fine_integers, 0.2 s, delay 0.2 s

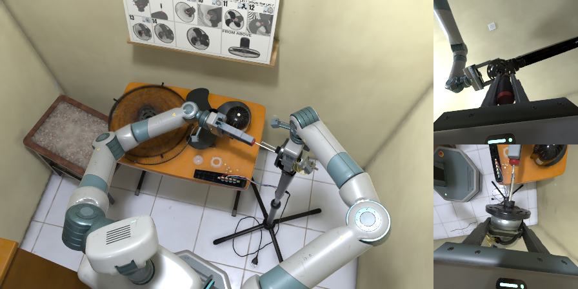R 640 -181 984, 0 -2 -100, 100 -2 0, 81. L 640 -13 954, 1 -100 2, 20 -2 -98, 30. Base. Camera 37 -263 2259, 36 24 -90, 50 -87 -3
63965,-18128,98392,22308,21936,-209,8148,63962,-1318,95438,2057,20876,-21274,2993,0,0,0

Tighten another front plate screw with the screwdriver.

63982,-18033,98406,22303,21931,-182,7145,63962,-1728,95290,10407,13931,-14089,2014,-1,3,3
